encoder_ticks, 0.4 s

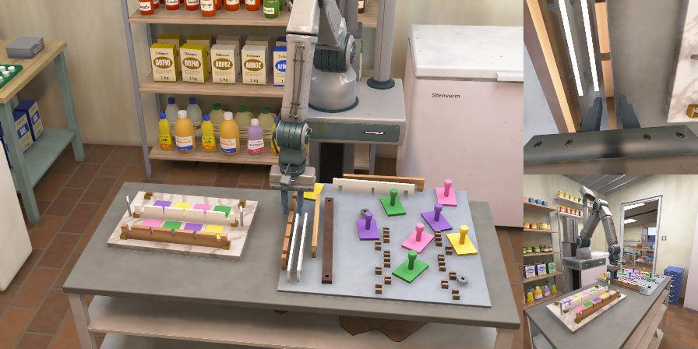R joints 10 40 0 119 0 22 -10, 489 -75 38, 0 0 -100, 0 -100 0, 27. Torso joints 422. Base. Camera 1835 69 1009, -83 -14 -54, -14 99 -3
2159,2503,2046,3397,2048,2293,1935,27,422,0,0,2048

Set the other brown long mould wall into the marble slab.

2159,2503,2046,3397,2048,2293,1935,0,422,0,0,2048
